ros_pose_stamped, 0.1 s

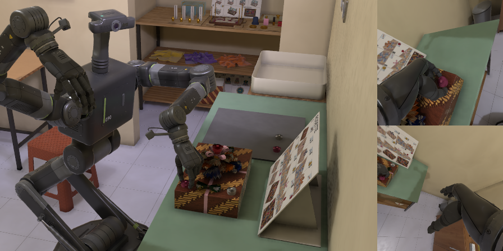R 353 -484 482, 0 0 -100, 100 0 0, 96, tips 15 -12 123, 21 106 124, 4 106 125, -13 107 122, -28 104 102. L 504 -153 90, 0 0 -100, -90 43 0, 21, tips 15 -21 124, 15 -70 125, 7 -45 62, -10 -43 55, -22 -42 51. Base. Camera 1149 -1321 977, -43 78 -45, 87 49 1
right_pose: {position: {x: 0.3532, y: -0.4843, z: 0.4815}, orientation: {x: 0.707, y: 0.707, z: -0.001, w: 0.000}}
right_gripper: {position: 0.0960}
right_thumb: {thumb_x: 0.0149, thumb_y: -0.0120, thumb_z: 0.1231}
right_index: {index_x: 0.0211, index_y: 0.1056, index_z: 0.1242}
right_middle: {middle_x: 0.0039, middle_y: 0.1063, middle_z: 0.1253}
right_ring: {ring_x: -0.0125, ring_y: 0.1067, ring_z: 0.1216}
right_little: {little_x: -0.0282, little_y: 0.1043, little_z: 0.1022}
left_pose: {position: {x: 0.5043, y: -0.1528, z: 0.0900}, orientation: {x: 0.535, y: -0.845, z: 0.000, w: 0.001}}
left_gripper: {position: 0.0214}
left_thumb: {thumb_x: 0.0149, thumb_y: -0.0213, thumb_z: 0.1240}
left_index: {index_x: 0.0152, index_y: -0.0700, index_z: 0.1253}
left_middle: {middle_x: 0.0065, middle_y: -0.0454, middle_z: 0.0623}
left_ring: {ring_x: -0.0098, ring_y: -0.0432, ring_z: 0.0554}
left_little: {little_x: -0.0220, little_y: -0.0417, little_z: 0.0507}
base: {forward: 0.0000, left: 0.0000, turn_left: 0.000}

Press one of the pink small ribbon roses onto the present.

right_pose: {position: {x: 0.3532, y: -0.4845, z: 0.4815}, orientation: {x: 0.707, y: 0.707, z: -0.001, w: 0.000}}
left_pose: {position: {x: 0.5044, y: -0.1530, z: 0.0914}, orientation: {x: 0.535, y: -0.845, z: 0.000, w: 0.001}}
left_gripper: {position: 0.0230}
left_thumb: {thumb_x: 0.0150, thumb_y: -0.0206, thumb_z: 0.1240}
left_index: {index_x: 0.0152, index_y: -0.0718, index_z: 0.1253}
left_middle: {middle_x: 0.0066, middle_y: -0.0445, middle_z: 0.0629}
left_ring: {ring_x: -0.0099, ring_y: -0.0426, ring_z: 0.0556}
left_little: {little_x: -0.0216, little_y: -0.0417, little_z: 0.0507}
base: {forward: -0.0001, left: 0.0001, turn_left: 0.000}
